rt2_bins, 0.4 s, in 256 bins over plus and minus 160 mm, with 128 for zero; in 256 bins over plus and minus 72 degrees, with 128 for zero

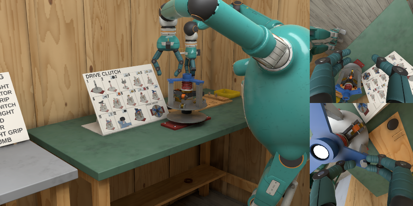R 448 -167 223, -2 -1 -100, 53 -85 0, 21, tips 0 -20 129, 12 18 130, -12 17 131. L 408 240 317, 1 0 -100, 95 33 1, 50, tips 0 34 145, 12 -33 147, -12 -33 146. Base. Camera -166 1655 604, 39 -88 -26, -91 -41 -1

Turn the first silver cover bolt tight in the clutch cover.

0 127 125 146 128 128 128 207 128 129 128 128 128 128 128 129 128 128 128 128 128 128 128 154 128 128 128 128 128 128 128 128 128 128 128 128
